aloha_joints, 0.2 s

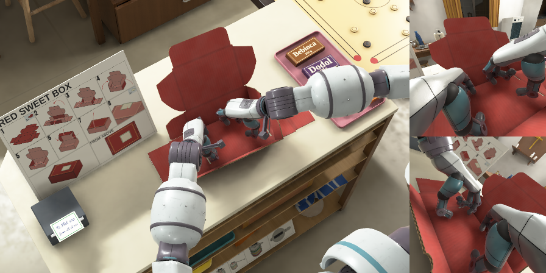R joints 84 32 -82 103 35 -63 51, 720 25 23, 4 -2 -100, 90 43 2, 35, tips 23 20 139, 23 96 141, 8 54 93. L joints 57 44 -46 99 58 -49 32, 729 124 9, -9 -43 -90, -97 24 -2, 34, tips 24 -21 138, 23 -96 141, 9 -54 93. Torso joints 485. Base. Camera -32 662 1627, 42 -29 -86, -55 -84 1
[0.986, 0.760, -0.808, 1.732, 1.012, -0.861, 0.560, 0.28, 0.024, -0.021, 0.138, 0.023, -0.096, 0.141, 0.009, -0.054, 0.093, 1.463, 0.567, -1.431, 1.792, 0.612, -1.092, 0.886, 0.29, 0.023, 0.020, 0.139, 0.023, 0.096, 0.141, 0.008, 0.054, 0.093, 0.485, 0.000, 0.000, 0.000]

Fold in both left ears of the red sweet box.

[0.982, 0.750, -0.817, 1.709, 1.016, -0.856, 0.546, 0.27, 0.020, -0.023, 0.139, 0.021, -0.098, 0.143, 0.009, -0.054, 0.093, 1.495, 0.586, -1.457, 1.777, 0.704, -0.998, 0.698, 0.29, 0.023, 0.019, 0.140, 0.023, 0.096, 0.141, 0.008, 0.054, 0.093, 0.484, 0.000, 0.000, 0.000]
